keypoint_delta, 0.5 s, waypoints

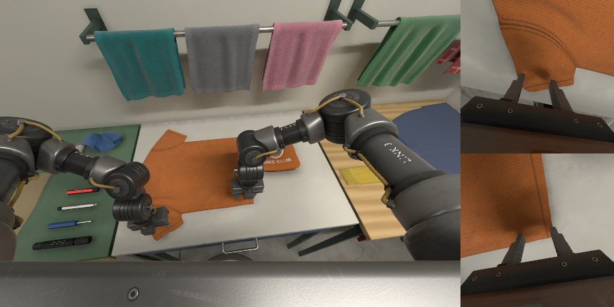R 58 676 276, 0 100 0, 100 0 10, 51. L -255 677 163, 0 100 1, 99 0 17, 49. Base. Head 0 54. Camera 1558, 0 81 58, 100 0 0

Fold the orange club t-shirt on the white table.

R504497502502500527497500473 L498497499490500523509500473 B500500500
